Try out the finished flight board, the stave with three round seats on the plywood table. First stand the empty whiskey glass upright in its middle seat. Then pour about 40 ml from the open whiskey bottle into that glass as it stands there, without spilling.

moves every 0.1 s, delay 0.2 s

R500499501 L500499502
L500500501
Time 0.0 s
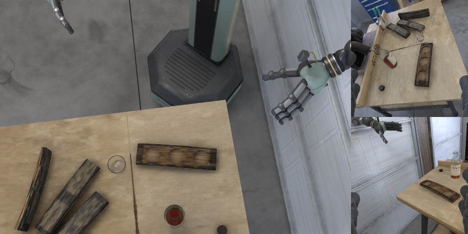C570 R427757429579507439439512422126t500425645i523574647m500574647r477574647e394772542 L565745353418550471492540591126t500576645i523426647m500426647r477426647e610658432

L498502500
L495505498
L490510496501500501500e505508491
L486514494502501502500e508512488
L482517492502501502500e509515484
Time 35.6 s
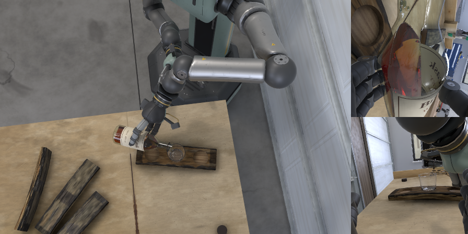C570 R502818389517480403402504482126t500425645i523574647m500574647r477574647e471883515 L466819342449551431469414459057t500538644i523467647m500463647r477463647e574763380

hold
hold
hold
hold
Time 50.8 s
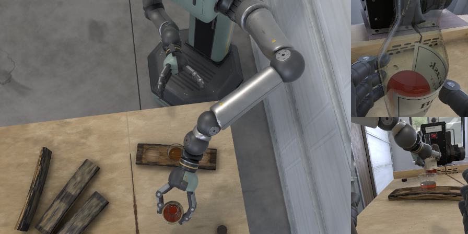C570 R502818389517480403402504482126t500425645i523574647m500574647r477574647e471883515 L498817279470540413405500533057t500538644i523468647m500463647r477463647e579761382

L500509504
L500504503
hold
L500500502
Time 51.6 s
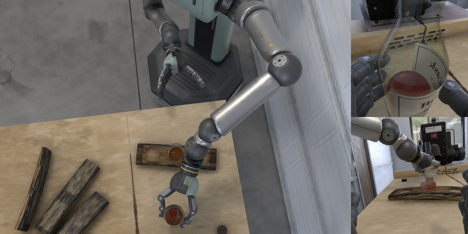C570 R502818389517480403402504482126t500425645i523574647m500574647r477574647e471883515 L498822280470539413405500533057t500538644i523468647m500463647r477463647e578762381

hold
Li500499500m500499500r500499500
Lt500499500i500499500m500499500r500499500
Lt500502500i500497500m500497500r500497500
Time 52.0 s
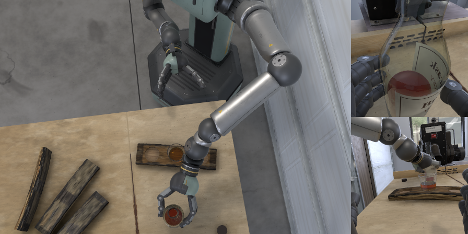C570 R502818389517480403402504482126t500425645i523574647m500574647r477574647e471883515 L498822280470540413405500533061t500541644i523467647m500462647r477462647e578762381

Lt500506500i500491500m500493500r500493500
Lt500511500i500487500m500491500r500491500
Lt500512500i500485500m500489500r500489500
Lt500512500i500486500m500488500r500489500
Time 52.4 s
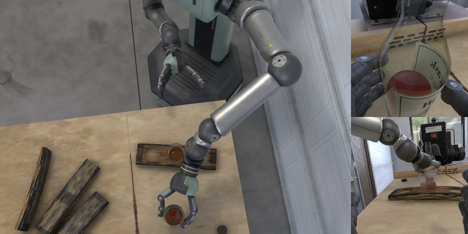C570 R502818389517480403402504482126t500425645i523574647m500574647r477574647e471883515 L498823279470540413405500532068t500544644i523462647m500458647r477458647e578762381

Lt500509500i500489500m500490500r500491500
Lm500494500
hold
hold
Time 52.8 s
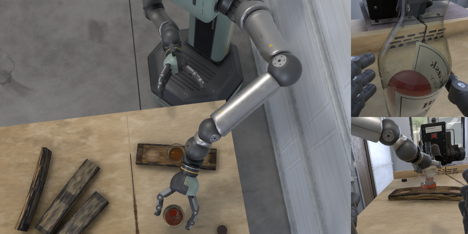C570 R502818389517480403402504482126t500425645i523574647m500574647r477574647e471883515 L498822279470540413405500533094t500556645i523445647m500445647r477445647e578762381

hold
L500498502
L502495507e505502501
L504492513
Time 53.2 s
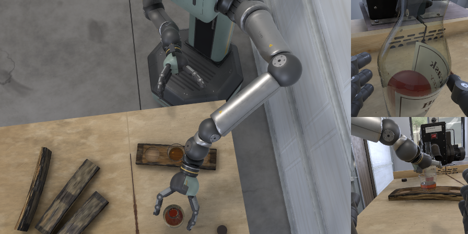C570 R502818389517480403402504482126t500425645i523574647m500574647r477574647e471883515 L498822279470540413405500533095t500557645i523444647m500444647r477445647e578762381

L506488519
L508484523
L510478529500500499500
L511473533
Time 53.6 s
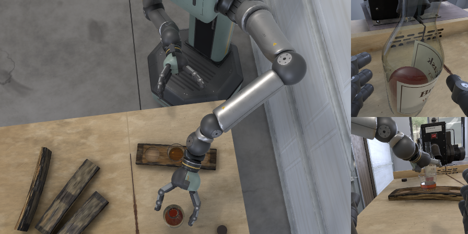C570 R502818389517480403402504482126t500425645i523574647m500574647r477574647e471884514 L500819285470540413405499533096t500558645i523444647m500444647r477445647e585761384

L511470532e523494513
L509473526
L507479519
L504485513
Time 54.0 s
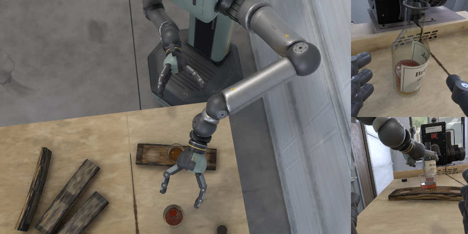C570 R502818389517480403402504482126t500425645i523574647m500574647r477574647e471884515 L504808298470540413406500533096t500558645i523444647m500444647r477445647e594758390

L501492507
L500496504
hold
L500499501
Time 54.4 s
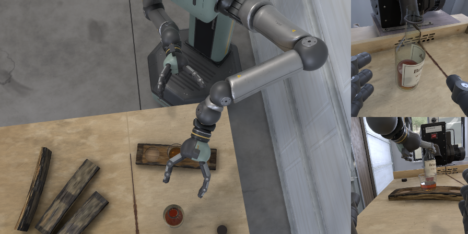C570 R502818389517480403402504482126t500425645i523574647m500574647r477574647e471884514 L506803302470540413406500533096t500558645i523444647m500444647r477445647e596757392

hold
hold
hold
hold
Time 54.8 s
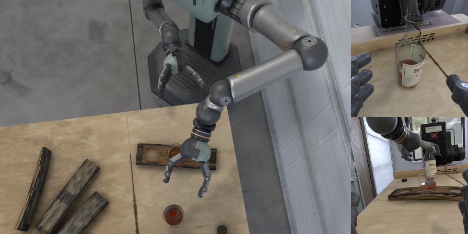C570 R502818389517480403402504482126t500425645i523574647m500574647r477574647e471884514 L506803302470540413406500533096t500558645i523444647m500444647r477445647e596757392

hold
hold
hold
hold
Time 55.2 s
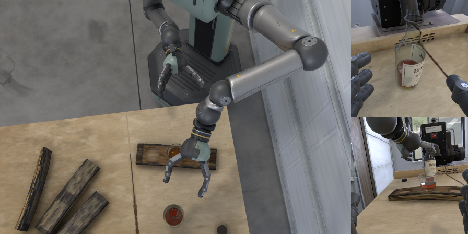C570 R502818389517480403402504482126t500425645i523574647m500574647r477574647e471884514 L506803302470540413405500533096t500558645i523444647m500444647r477445647e596757392

hold
hold
hold
hold
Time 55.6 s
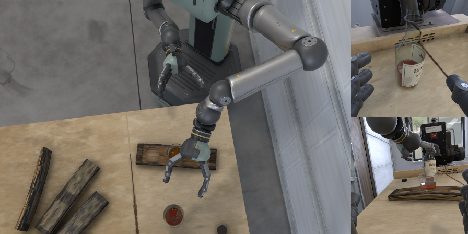C570 R502818389517480403402504482126t500425645i523574647m500574647r477574647e471884514 L506803302470540413406500533096t500558645i523444647m500444647r477445647e596757392

hold
hold
hold
hold
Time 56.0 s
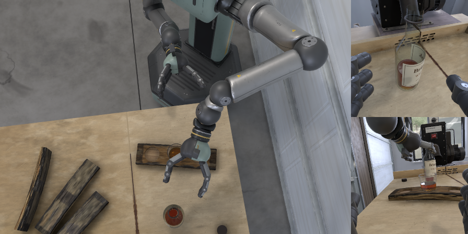C570 R502818389517480403402504482126t500425645i523574647m500574647r477574647e471884514 L506803302470540413406500533096t500558645i523444647m500444647r477445647e596757392

done
